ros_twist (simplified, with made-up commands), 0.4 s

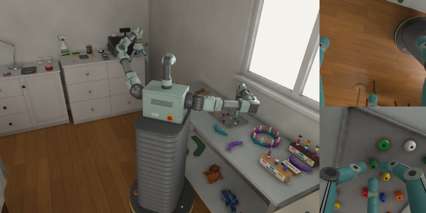R 458 -476 46, 0 0 -100, -57 82 0, 24, tips 0 -20 146, 18 10 147, -17 11 147. L 498 415 398, 0 0 -100, 0 -100 0, 142, tips 0 82 147, 71 -41 147, -71 -41 147. Base. Camera -1323 -427 1044, 82 29 -49, 34 -94 2

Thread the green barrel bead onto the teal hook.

right_twist: {linear: {x: 0.000, y: 0.000, z: -0.050}, angular: {x: 0.00, y: 0.00, z: 0.00}}
right_gripper: {position: 0.024}
right_thumb: {thumb_x: 0.000, thumb_y: 0.000, thumb_z: 0.000}
right_index: {index_x: 0.000, index_y: 0.000, index_z: 0.000}
right_middle: {middle_x: 0.000, middle_y: 0.000, middle_z: 0.000}
left_twist: {linear: {x: 0.000, y: 0.000, z: 0.000}, angular: {x: 0.00, y: 0.00, z: 0.00}}
left_gripper: {position: 0.142}
left_thumb: {thumb_x: 0.000, thumb_y: 0.000, thumb_z: 0.000}
left_index: {index_x: 0.000, index_y: 0.000, index_z: 0.000}
left_middle: {middle_x: 0.000, middle_y: 0.000, middle_z: 0.000}
cmd_vel: {linear: {x: 0.000, y: 0.000}, angular: {z: 0.000}}
